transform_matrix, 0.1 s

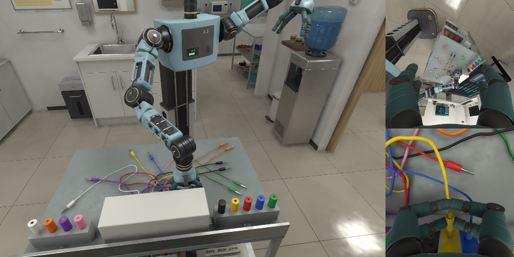R 526 -379 43, 3 -1 -100, 48 88 1, 0, tips 19 -4 107, 19 5 107, -19 11 107, -19 -11 107. L 453 227 546, -1 -41 -91, 100 -3 0, 112, tips 19 66 131, 19 -66 131, -19 -66 131, -19 66 131. Base. Camera 991 -684 734, -66 49 -57, 60 80 -1
right matrix: -0.876 0.481 0.035 0.526 0.481 0.877 -0.011 -0.379 -0.036 0.007 -0.999 0.043; gripper: 0.000; thumb: 0.019 -0.004 0.107; index: 0.019 0.005 0.107; middle: -0.019 0.011 0.107; ring: -0.019 -0.011 0.107
left matrix: 0.026 1.000 -0.012 0.453 0.914 -0.029 -0.405 0.227 -0.405 0.000 -0.914 0.546; gripper: 0.112; thumb: 0.019 0.066 0.131; index: 0.019 -0.066 0.131; middle: -0.019 -0.066 0.131; ring: -0.019 0.066 0.131
base: 0.000 0.000 0.000

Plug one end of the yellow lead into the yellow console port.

right matrix: -0.876 0.481 0.037 0.527 0.481 0.877 -0.013 -0.379 -0.039 0.007 -0.999 0.043; thumb: 0.019 0.010 0.092; index: 0.019 -0.015 0.083; middle: -0.019 -0.011 0.085; ring: -0.019 0.011 0.083
left matrix: 0.028 1.000 -0.014 0.452 0.914 -0.032 -0.405 0.227 -0.405 -0.001 -0.914 0.546
